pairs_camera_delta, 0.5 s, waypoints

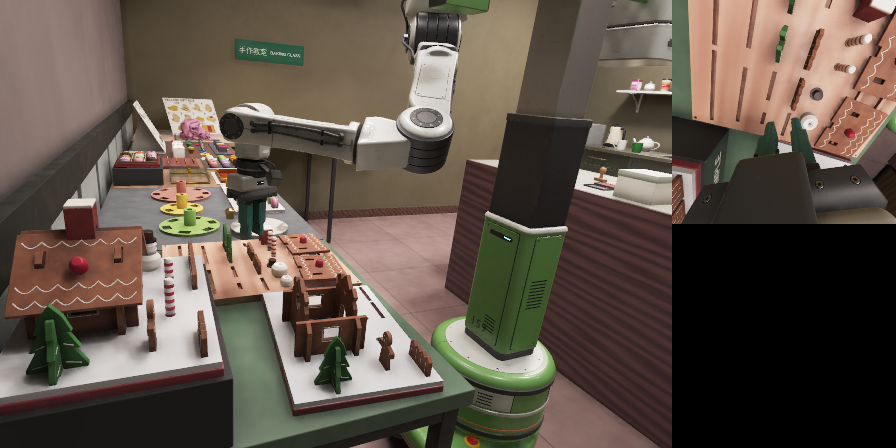R -180 12 885, -7 95 31, 65 -19 74, 21. Base. Camera 404, 7 -95 -31

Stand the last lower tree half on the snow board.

position x=-61 y=-25 z=+66 rotation rx=-1.8 ry=+23.0 rz=+7.5 | base forward=+0 left=+0 turn_left=+0.0
